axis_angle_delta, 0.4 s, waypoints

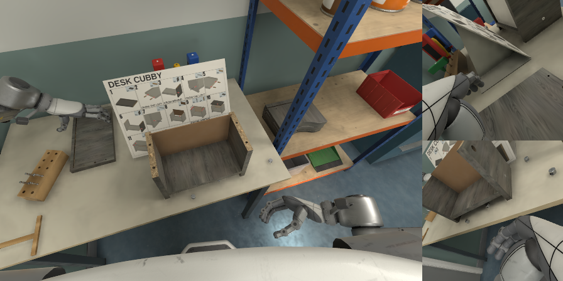R 224 -193 863, -45 84 -30, 84 29 -45, 46, tips 14 20 134, 25 82 135, 6 82 135, -12 83 131. L 641 447 864, -1 2 -100, -24 97 2, 104, tips 6 39 115, 24 -142 112, 6 -143 112, -11 -143 108. Base. Head -5 56. Camera 125 -6 1482, 56 -5 -83, -9 -100 0

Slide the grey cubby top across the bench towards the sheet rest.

right position: 0.0 0.0 0.0; gripper: 4.6; thumb: 0.0 -0.1 0.0
left position: 0.1 0.0 -2.6; thumb: 0.0 0.0 -0.1; index: 0.1 0.0 0.1; middle: 0.0 0.0 0.0; ring: 0.0 0.0 0.0
base: 0.0 0.0 0.0
